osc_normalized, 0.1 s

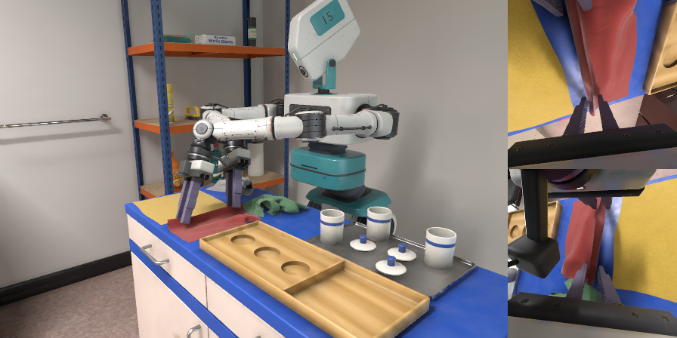R 508 39 24, 31 40 -86, -1 -91 -42, 26. L 681 40 23, 42 16 -89, 2 98 18, 26. Base. Camera 1114 934 404, -59 -77 -24, -79 61 -1

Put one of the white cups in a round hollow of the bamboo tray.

[-0.006, -0.022, 0.020, 0.000, 0.000, 0.000, 0.57, -0.011, -0.018, 0.019, 0.000, 0.000, 0.000, 0.58, 0.000, 0.000, 0.000]
